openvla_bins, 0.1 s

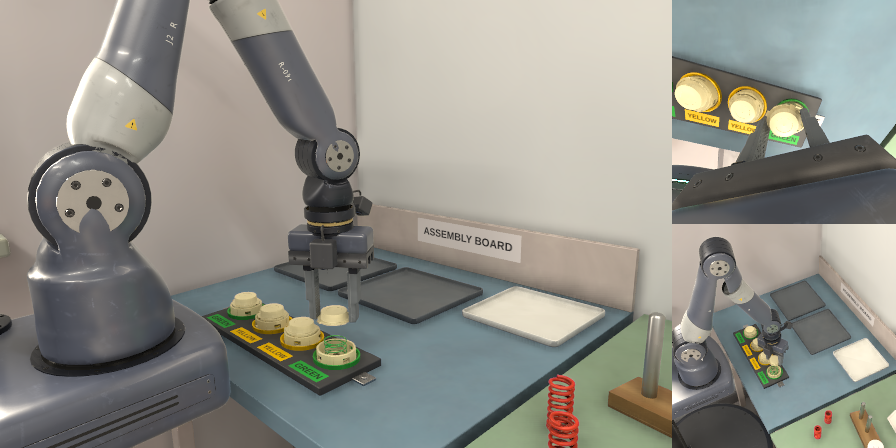R -3 124 747, 4 97 24, 96 3 -29, 47. Base. Camera 365, -4 -97 -23

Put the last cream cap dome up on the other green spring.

129 131 124 128 128 128 103 128 128 128
